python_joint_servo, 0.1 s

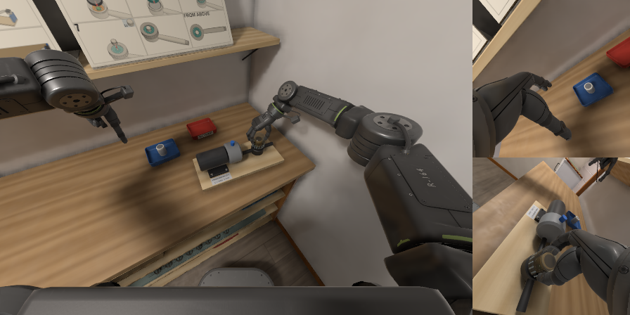R joints 86 22 -96 51 129 -73 -82, 600 -92 94, 0 0 -100, -22 98 0, 45, tips 12 11 105, 20 68 105, 5 69 105, -9 35 47, -18 35 43. L joints 147 64 -139 122 73 -81 92, 478 336 246, 0 -1 -100, -78 -63 0, 81, tips 13 11 103, 20 -89 104, 5 -90 105, -8 -34 56, -18 -33 50. Torso joints 730. Base. Head 0 50. Camera 132 2 545, 64 0 -77, 0 -100 0
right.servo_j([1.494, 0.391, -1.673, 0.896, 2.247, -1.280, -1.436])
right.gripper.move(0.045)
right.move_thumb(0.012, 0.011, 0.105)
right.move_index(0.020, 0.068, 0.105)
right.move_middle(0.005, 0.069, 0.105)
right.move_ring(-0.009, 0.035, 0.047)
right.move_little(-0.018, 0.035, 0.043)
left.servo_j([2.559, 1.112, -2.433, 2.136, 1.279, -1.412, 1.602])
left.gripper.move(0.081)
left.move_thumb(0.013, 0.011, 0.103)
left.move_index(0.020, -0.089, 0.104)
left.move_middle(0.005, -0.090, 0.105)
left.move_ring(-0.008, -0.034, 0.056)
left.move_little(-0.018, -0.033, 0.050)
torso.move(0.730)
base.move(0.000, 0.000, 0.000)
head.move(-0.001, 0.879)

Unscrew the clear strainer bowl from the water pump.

right.servo_j([1.489, 0.359, -1.665, 0.839, 2.250, -1.337, -1.501])
right.gripper.move(0.032)
right.move_thumb(0.013, 0.011, 0.105)
right.move_index(0.020, 0.069, 0.105)
right.move_middle(0.005, 0.070, 0.105)
right.move_little(-0.018, 0.035, 0.042)
left.servo_j([2.560, 1.114, -2.433, 2.138, 1.279, -1.413, 1.601])
left.move_thumb(0.013, 0.010, 0.103)
left.move_index(0.019, -0.089, 0.104)
left.move_middle(0.006, -0.090, 0.105)
base.move(0.000, 0.000, 0.001)
